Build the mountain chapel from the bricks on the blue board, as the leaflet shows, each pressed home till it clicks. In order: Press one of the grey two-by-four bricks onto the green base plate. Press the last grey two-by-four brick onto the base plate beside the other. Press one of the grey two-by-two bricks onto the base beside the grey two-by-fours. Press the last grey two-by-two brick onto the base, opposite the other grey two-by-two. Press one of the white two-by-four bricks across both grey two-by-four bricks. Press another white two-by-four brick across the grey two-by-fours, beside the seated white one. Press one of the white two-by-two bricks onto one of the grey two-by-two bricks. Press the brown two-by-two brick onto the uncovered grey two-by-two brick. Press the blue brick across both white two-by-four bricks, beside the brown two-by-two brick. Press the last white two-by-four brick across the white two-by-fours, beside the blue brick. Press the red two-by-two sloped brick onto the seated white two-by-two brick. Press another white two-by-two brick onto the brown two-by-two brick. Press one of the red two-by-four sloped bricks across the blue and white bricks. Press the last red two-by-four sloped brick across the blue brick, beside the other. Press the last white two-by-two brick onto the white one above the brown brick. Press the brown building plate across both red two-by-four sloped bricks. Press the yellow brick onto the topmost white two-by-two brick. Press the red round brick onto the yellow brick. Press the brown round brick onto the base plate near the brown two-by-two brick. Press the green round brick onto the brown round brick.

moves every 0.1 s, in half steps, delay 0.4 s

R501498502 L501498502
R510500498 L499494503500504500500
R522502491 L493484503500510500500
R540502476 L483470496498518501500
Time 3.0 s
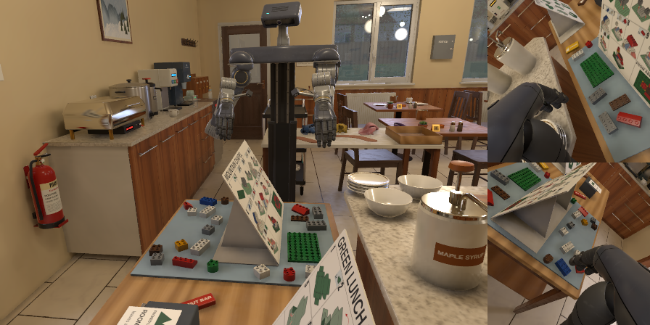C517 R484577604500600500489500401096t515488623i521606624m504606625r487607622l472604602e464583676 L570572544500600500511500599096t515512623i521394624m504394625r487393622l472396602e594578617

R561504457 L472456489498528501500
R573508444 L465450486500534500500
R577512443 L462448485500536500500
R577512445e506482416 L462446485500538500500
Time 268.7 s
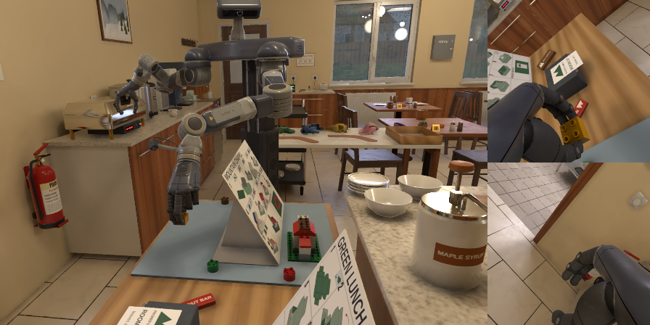C517 R369550623500600500401500488042t514518624i523575625m506575625r490540566l479539560e398525701 L459594439500600500514500599026t515473624i524433626m507432625r490458556l478458551e529530508

L592494495500536500500
L592502509500536500500
L590512523500538500500
L583520538500538500500
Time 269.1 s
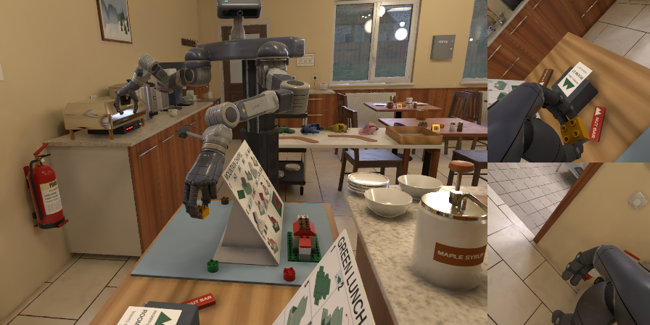C517 R369550623500600500401500488042t514518624i523575625m506575625r490540566l479539560e398525701 L477585429500600499544501590026t515473624i524433626m507432625r490458556l478458551e546529510

L573526550500538500500e557530536
L568528558500538500500e552530539
L563530563500538498500e546530540
L560530567500538498500t505469488i497517494r500499500e542528541
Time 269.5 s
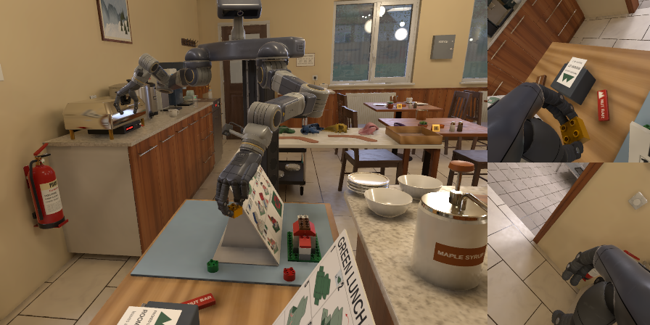C517 R369550622500600500401500488042t514518624i523575625m506575625r490540566l479539560e397525701 L495586430500600499565501576026t515473624i524433626m507432625r490458556l478458551e557533514

L562530567502538500500e538526541
L562530565502536500500e532524540
L562530565502536498500e528520539
L564528567502538498500e526516537
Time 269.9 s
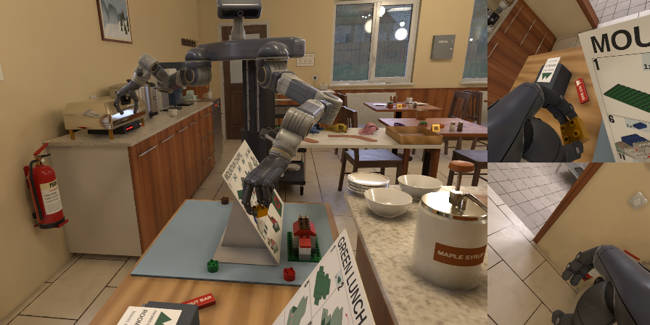C517 R369550622500600500401500488042t514518624i523575625m506575625r490540566l479539560e397525701 L510592442500600499584501555026t515473624i524433626m507432625r490458556l478458551e570540523

L564526565500538500500e525514534
L563526563500538498500e521510532
L561526561502536498500e518506527
L554524553502530498500e515504523
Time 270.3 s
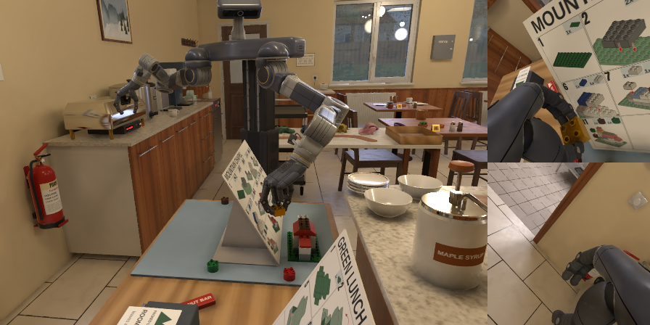C517 R369550622500600500401500488042t514518624i523575625m506575625r490540566l479539560e397525701 L525600458499600499597501526026t516473624i524433625m507433625r490457556l478458551e580547535

L544520544502524498500
L528514529502516500500
L516510517500510500500
L509504508
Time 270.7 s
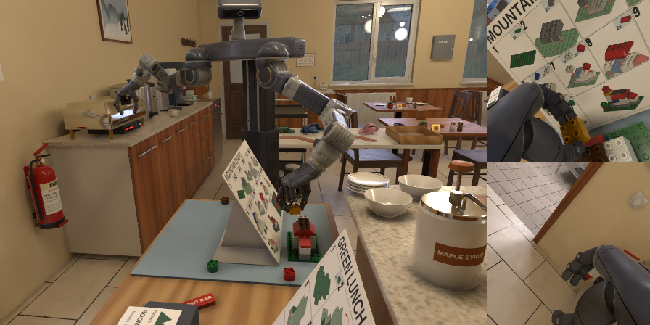C517 R369550623500600500401500488042t514518624i523575625m506575625r490540566l479539560e397525701 L537605470499600499600501502026t516473624i523433625m507433625r490457556l478458551e583548541

hold
hold
hold
L497504504500504500500
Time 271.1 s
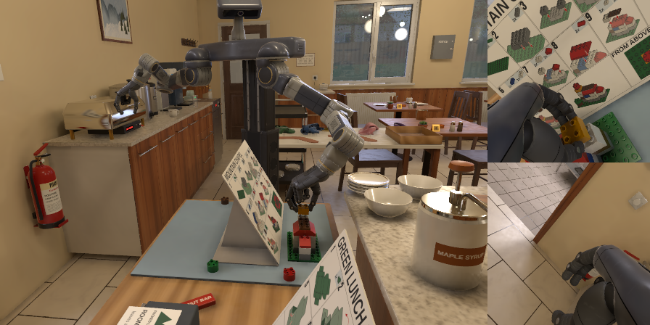C517 R369550622500600500401500488042t514518624i523575625m506575625r490540566l479539560e397525701 L544608477499600499599501488026t516473624i523433625m507433625r490457556l478458551e585550544

L497508504
L500510502500502500500
L500510502
L500506502
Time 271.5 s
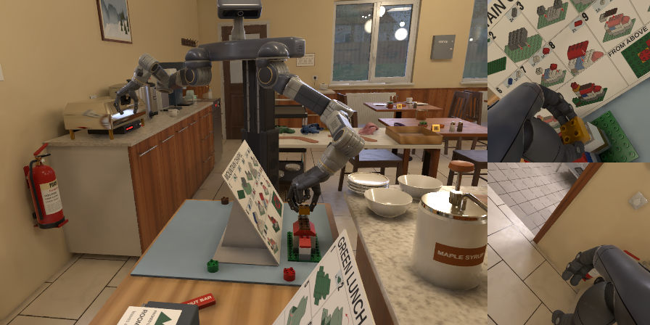C517 R369550622500600500401500488042t514518624i523575625m506575625r490540566l479539560e397525701 L544609477499600499599500486026t516473624i523433625m507433625r490457556l478458551e585550544

L500504500
hold
L500502502t502469488
L502502502
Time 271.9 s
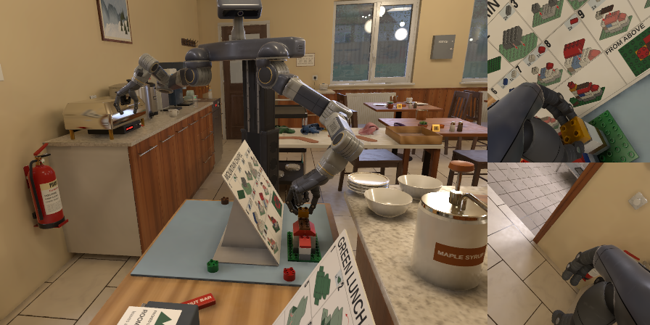C517 R369550622500600500401500488042t514518624i523575625m506575625r490540566l479539560e397525701 L544611477499600500599501486026t516473624i523433625m507433625r490457556l478458551e584550544

L502504502
L502510502
L502516502
L502520502
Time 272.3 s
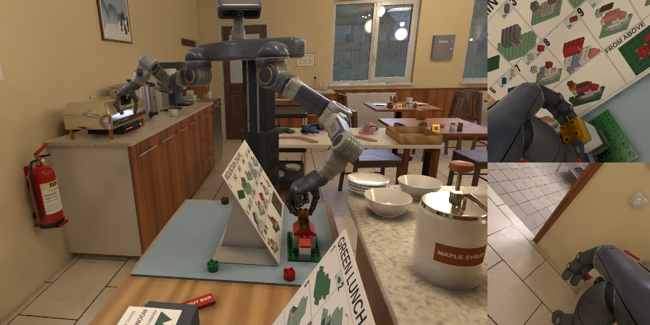C517 R369550622500600500401500488042t514518624i523575625m506575625r490540566l479539560e397525701 L544612477499600500599501486026t516473624i523433625m507433625r490457556l478458551e584551543

L502522500
L502522502
hold
hold
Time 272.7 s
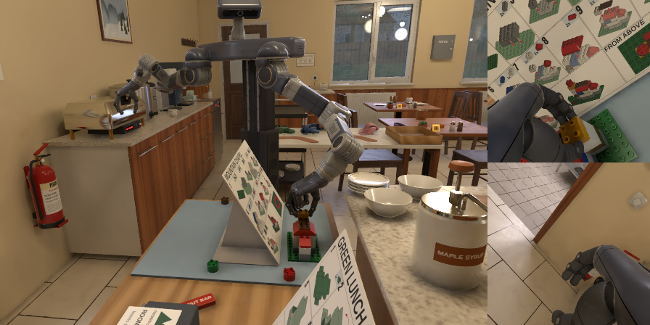C517 R369550623500600500401500488042t514518624i523575625m506575625r490540566l479539560e397525701 L544613477499600499599501486025t516473624i523433625m507433625r490457556l478458551e583551543

L502512500
L502506500t502475492i499512497m499511497
L502504500t500491498i500504499m500504499
L502502502t500501500i500499500m500499500
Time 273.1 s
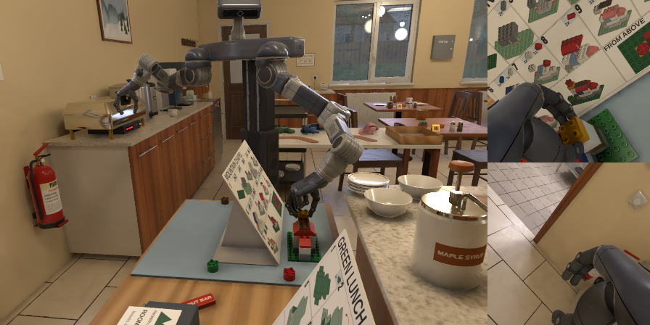C517 R369551623500600500401500488042t514518624i523575625m506575625r490540566l479539560e397525701 L544613477499600499599501486025t516474624i523433625m507433624r490457556l478458551e583551543

L502502502t500502500i499498500m500498500
L502498502t500503500i499497500m500497500
L502482502t500504500i500496500m500496500e509486497
L500464498500498500500t500506500i500495500m500495500r500501502l500501501
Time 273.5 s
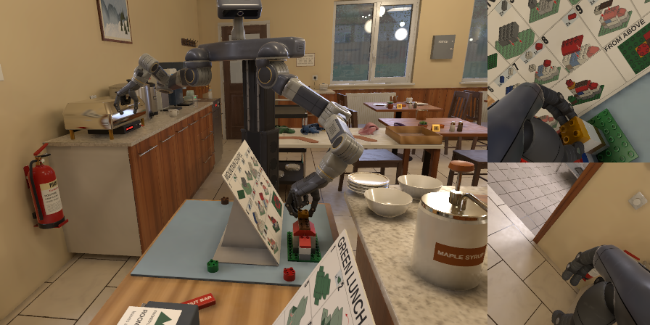C517 R369550623500600500401500488042t514518624i523575625m506575625r490540566l479539560e397525701 L544613477499600499599500486027t516474624i524432625m507433625r490457556l478458551e583551543

L495456479500486500500t500507500i501494500m500494500r500500504l501502505
L487456457500474500500t500505500r500501504l500502503
L479468442500466500500r500502506l501502506
L472482437500462500500t499500500i500499500r500502505
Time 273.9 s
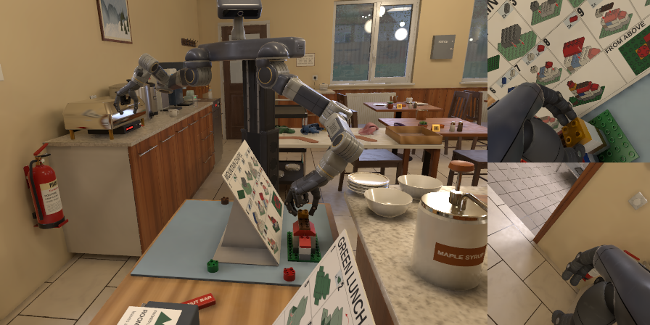C517 R369550622500600500401500488042t514518624i523575625m506575625r490540566l479539560e397525701 L544611477500600500599500486035t516478624i523428625m507429625r490457556l478458551e584550543

L468492436500460500500r499500503e480490470
L466500438500462500500r500500502l500500502
L463506439498462500500r500500502
L461510441498462500500
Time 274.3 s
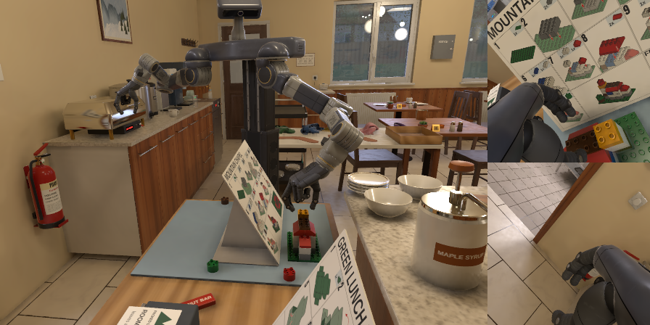C517 R369550622500600500401500488042t514518624i523575625m506575625r490540566l479539560e397525701 L539603465500600500599500510046t515484624i524423625m507424625r490459563l479461557e582547538

L465518440498460500500
L472526439498460500500
L481536442498462500500e462502470
L491546446498462500500e462502473
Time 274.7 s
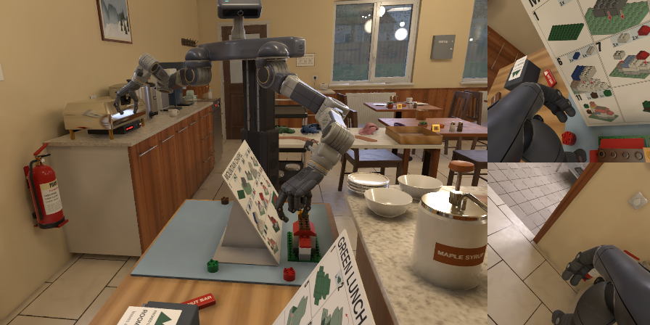C517 R369550622500600500401500488042t514518624i523575625m506575625r490540566l479539560e397524701 L532603452500600500594500535045t515483624i524423625m507423625r490459565l479461559e578546533

L499554457498462498500
L503562472500464498500
L505558485498468500500
L503548492498474500500
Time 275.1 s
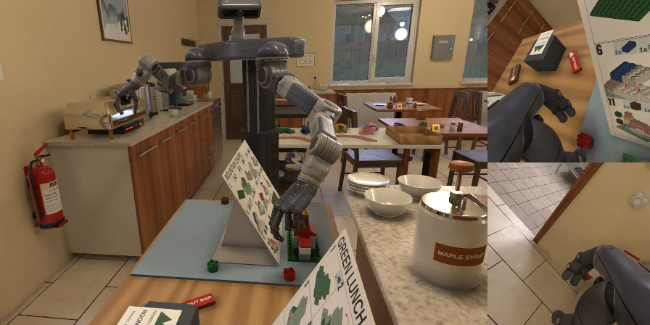C517 R369550622500600500401500488042t514518624i523575625m506575625r490540566l479539560e397525701 L527612437500600500577500564045t515483624i524423625m507423625r490459566l479461559e567546525

L502536498498484500500
L502524502498492500500
L502510502
hold
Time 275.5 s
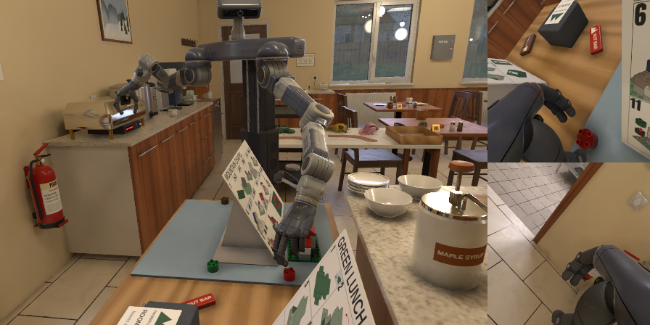C517 R369550622500600500401500488042t514518624i523575625m506575625r490540566l479539560e397525701 L527624432500600501559499581045t515483624i524423625m507423625r490459566l479461559e561550524

L500500502500500500500
hold
hold
L502512502
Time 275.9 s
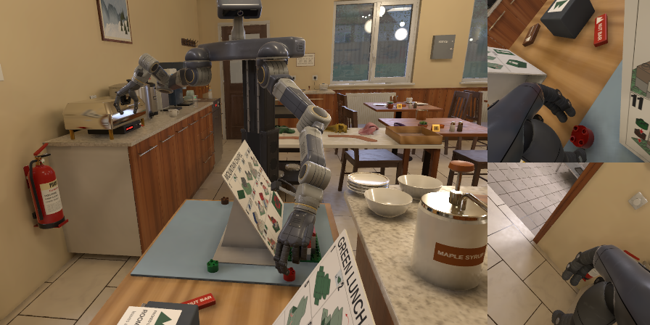C517 R369550622500600500401500488042t514518624i523575625m506575625r490540566l479539560e397525701 L527627432500600500556500583045t515483624i524423625m507423625r490459566l479461559e560552524

L504524503t500497500i500503500m500502500
L502526502t501493499
L500520500t500497500
L502512502t500491500i500509500m500510500
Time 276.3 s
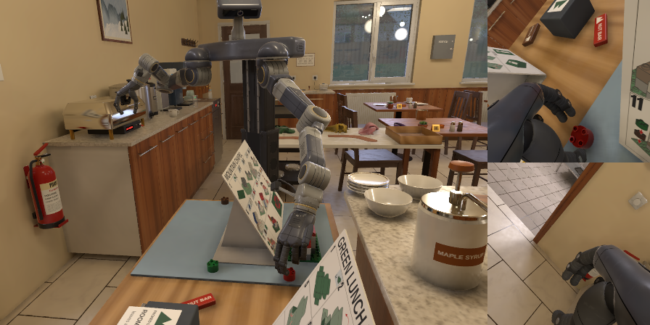C517 R369550623500600500401500488042t514518624i523575625m506575625r490540566l479539560e397525701 L527628432500600500556500583045t515483624i524423625m507423625r490459566l479461559e559552524

L502504502t500490500i500512500m500511500
Lt500490500i500512500m500511500
Lt500496499i499501499m499501499
Lt501484495i498506497m499505497r500500498l500500498
